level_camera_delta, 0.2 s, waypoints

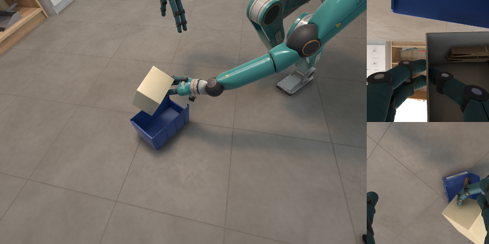R -68 363 735, 0 100 0, 53 0 -84, 126, tips 0 -75 146, 12 74 147, -12 74 147. L -122 555 563, -88 30 37, -39 -2 -92, 0, tips 0 7 145, 12 -8 146, -12 -6 146. Camera 763, -5 83 56, 100 6 0

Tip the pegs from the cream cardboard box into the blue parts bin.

R500500500 L503497499503493509500t500478487i500517492m500516492
